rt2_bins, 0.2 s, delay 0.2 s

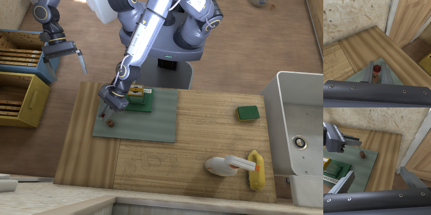R 495 -279 986, 64 38 -67, 51 -86 0, 110. L 611 -112 918, 66 -37 -65, -49 -87 0, 16. Base. Camera 791 171 1647, -36 -8 -93, -25 97 1

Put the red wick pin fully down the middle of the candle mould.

0 128 128 128 128 128 128 0 128 128 156 128 128 128 235 128 128 128
